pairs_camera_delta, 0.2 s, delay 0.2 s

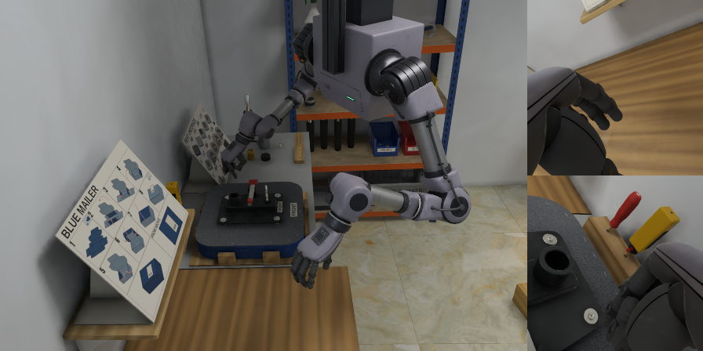R -114 0 1841, 8 85 53, -87 32 -38, 0, tips 21 44 80, 20 47 124, 5 43 75, -11 40 66, -27 38 60. L 123 238 1163, 7 85 53, 89 -29 35, 60, tips 15 -9 125, 24 -85 126, 5 -85 125, -14 -85 122, -36 -85 110. Base. Camera 1143, -7 -85 -52

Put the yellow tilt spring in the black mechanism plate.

R: position x=-32 y=-32 z=+58 rotation rx=+0.6 ry=+6.9 rz=+4.5 thumb thumb_x=+1 thumb_y=+0 thumb_z=+0 index index_x=+0 index_y=+1 index_z=+1 middle middle_x=+0 middle_y=+0 middle_z=+0 ring ring_x=+0 ring_y=-1 ring_z=+1 little little_x=+0 little_y=+0 little_z=+0 | L: position x=+0 y=+0 z=+0 rotation rx=-0.1 ry=+0.0 rz=-0.1 grip=-1 thumb thumb_x=+0 thumb_y=+0 thumb_z=+0 index index_x=+0 index_y=+0 index_z=+0 middle middle_x=+0 middle_y=+0 middle_z=+0 ring ring_x=+0 ring_y=+0 ring_z=+0 little little_x=+0 little_y=+0 little_z=+0 | base forward=+0 left=+0 turn_left=+0.0
